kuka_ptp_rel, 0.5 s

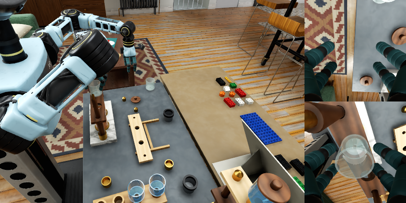R joints 122 -10 -97 100 120 -73 125, 252 133 212, 0 -1 -100, 93 -36 0, 54, tips 19 -35 130, 19 35 131, -19 34 131, -19 -35 131. L joints 106 73 -108 104 -86 86 -56, 453 362 150, 0 0 -100, 6 -100 0, 61, tips 19 38 131, 19 -39 131, -19 -39 131, -19 39 131. Torso joints 583. Base. Camera 324 -601 731, 20 72 -67, 97 -25 2

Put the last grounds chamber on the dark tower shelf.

R: PTP_REL {A1 1.64, A2 1.80, A3 3.41, A4 -1.46, A5 2.32, A6 -4.17, A7 -1.48}
R: GRIP(55.1)
R: SET_thumb({thumb_x 0.0, thumb_y 0.6, thumb_z 1.0})
L: PTP_REL {A1 -1.05, A2 -6.95, A3 0.93, A4 -6.65, A5 1.82, A6 -0.32, A7 3.03}
L: GRIP(61.2)
